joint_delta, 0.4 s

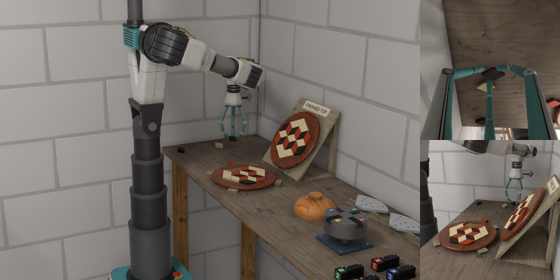R joints 68 -13 -87 51 -112 82 1, 483 248 843, 0 0 -100, -45 -89 0, 34, tips 0 -22 199, 21 12 200, -21 11 200. Torso joints 440. Base. Camera -618 -1912 1596, 40 87 -30, 91 -42 0

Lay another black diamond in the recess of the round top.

R504643491720539542425497t500500500i497499499m503501500 T499 B500500500
